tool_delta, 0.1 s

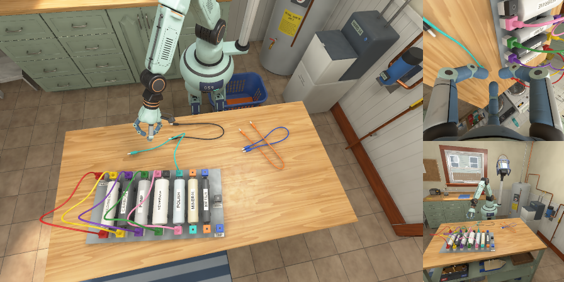R -239 778 395, -21 86 -47, -63 -48 -61, 21, tips 0 -19 132, 16 9 133, -16 9 132. Base. Camera 937, 4 90 44, 100 -4 0

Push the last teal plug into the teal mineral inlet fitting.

R491506530513501476501t500500500i500500500m499500500 B500500500
